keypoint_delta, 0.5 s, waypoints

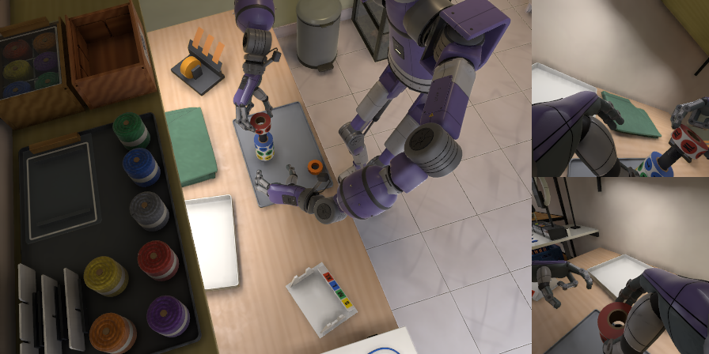R -94 1055 732, 35 84 -42, -77 0 -64, 54, tips 16 12 124, 24 81 125, 6 81 125, -10 43 55. L -55 1098 582, -23 42 88, 97 0 25, 70, tips 15 -4 124, 24 -89 126, 6 -89 126, -10 -40 66. Base. Camera 1265, -6 89 46, 100 7 0

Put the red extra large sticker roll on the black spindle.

R500544499489502493511502511t500513499i500494499m500494499r500499501 L499500499496500500505500502i500501500m500501500r500500500
